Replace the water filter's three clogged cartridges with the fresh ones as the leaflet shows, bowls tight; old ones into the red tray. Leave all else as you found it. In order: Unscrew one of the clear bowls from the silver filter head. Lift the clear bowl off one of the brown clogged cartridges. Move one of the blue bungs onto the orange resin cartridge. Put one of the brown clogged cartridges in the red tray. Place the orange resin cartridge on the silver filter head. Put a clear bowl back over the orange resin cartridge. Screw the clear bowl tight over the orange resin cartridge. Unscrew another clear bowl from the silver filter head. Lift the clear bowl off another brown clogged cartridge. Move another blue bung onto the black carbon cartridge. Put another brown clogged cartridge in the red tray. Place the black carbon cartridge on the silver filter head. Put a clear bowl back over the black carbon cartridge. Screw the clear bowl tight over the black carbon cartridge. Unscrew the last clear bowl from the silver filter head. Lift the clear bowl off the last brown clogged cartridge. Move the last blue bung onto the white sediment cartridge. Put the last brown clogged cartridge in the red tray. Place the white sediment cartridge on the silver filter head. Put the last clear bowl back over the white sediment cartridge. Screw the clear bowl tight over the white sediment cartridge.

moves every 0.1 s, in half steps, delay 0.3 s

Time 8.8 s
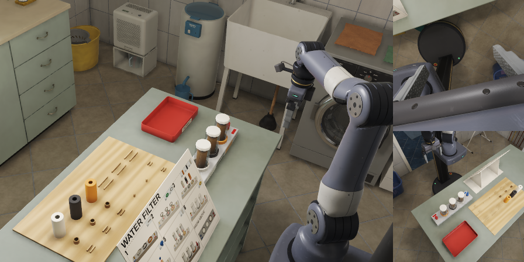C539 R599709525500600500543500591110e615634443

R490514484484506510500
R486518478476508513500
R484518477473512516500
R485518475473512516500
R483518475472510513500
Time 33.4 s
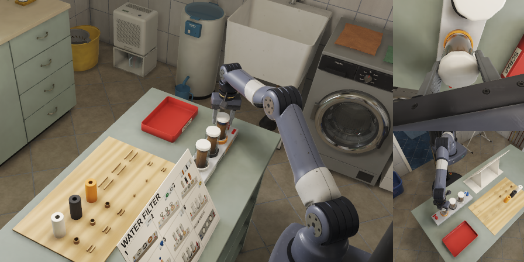C539 R555769586500600500402500483064e585686511

R501500498500508500500
R501500498500546500500
R501498498500588500500
R503498499500606500500
R503498499500608500500
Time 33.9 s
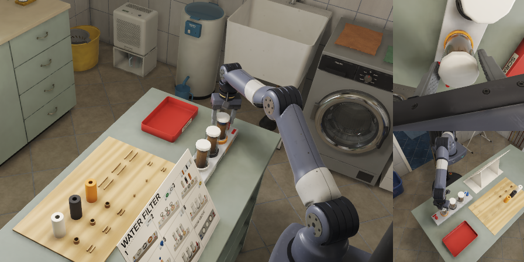C539 R555769586500600500400500496064e585686511

R501498498500610500500
R501498498500610500500
R501498498500610500500
R501498498500610500500
R501498498500610500500
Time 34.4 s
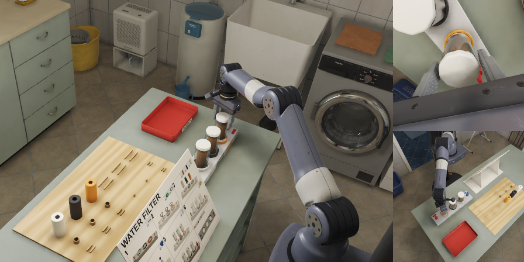C539 R555769586500600500444500583064e585686511

R501498498500610500500
R501498498500610500500
R501498498500610500500
R502498496500610500500
R502498496500610500500
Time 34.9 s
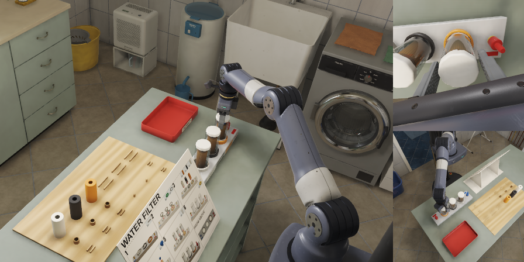C539 R555769586500600500543500590064e585686511

R501498498500610500500
R501498498500610500500
R501498498500608500500
R501498498500610500500
R501498498500610500500
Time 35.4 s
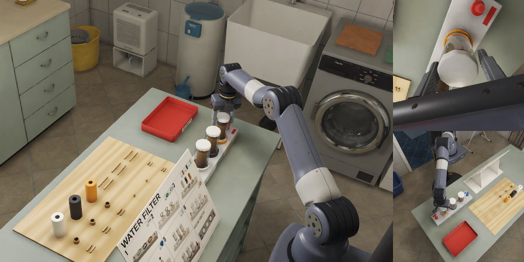C539 R555769586500600500600500509064e585687511

R501498498502610501500
R501498498502610501500
R501498498499610502500
R501498498499608502500
R503498499500608500500
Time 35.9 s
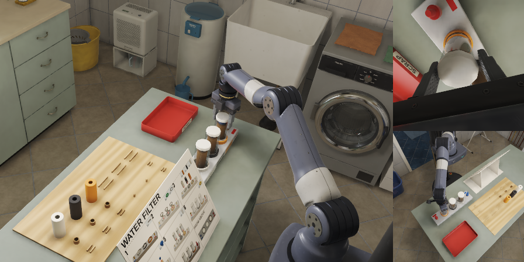C539 R554769586500600500550500413064e585686511

R501498498500610500500
R501498498500606500500
R502498496500582500500
R502498496500552500500
R501498498500524500500
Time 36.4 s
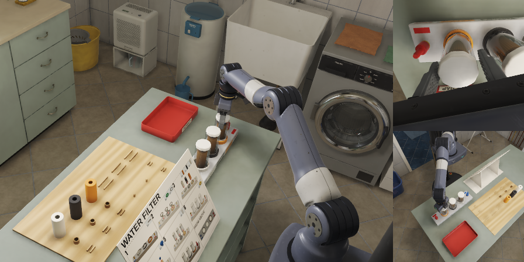C539 R555769586500600500462500407064e585687511

R501498498500508500500
hold
R501498498500500500460
R501498498500500500460
R501498498500500500460
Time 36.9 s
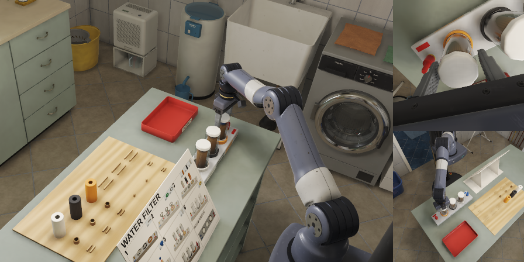C539 R555769586500600500441500419064e585686511

R501498498500500500460
R501498498500500500490
R501498498500500500490
R501498498500500500490
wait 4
R501498498500456500500
R501498498500412500500
R501498498502398501500
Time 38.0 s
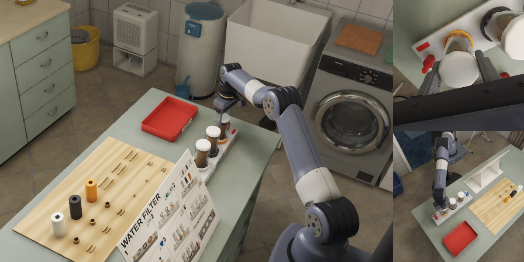C539 R555769586500600500441500419055e585687511

R502498496502396501500
R500498496502396501500
R500498496502396501500
R500498496502396501500
R500498496502398501500
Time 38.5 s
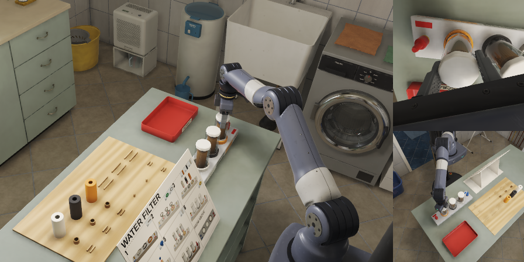C539 R555769586500600500517500401055e585687511

R500498496502396501500
R500498496502396501500
R502498496500396500500
R502498496499398502500
R503498495499396502500
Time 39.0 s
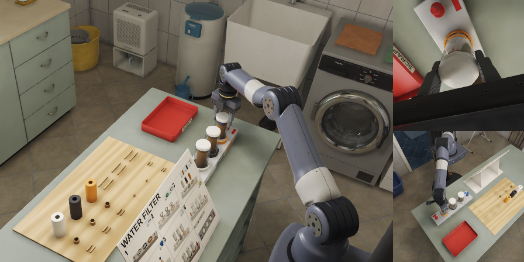C539 R555768586500600500591500459055e585687511

R503498495499398502500
R503498495499398502500
R503498495499396502500
R503498495499396502500
R503498495500396500500
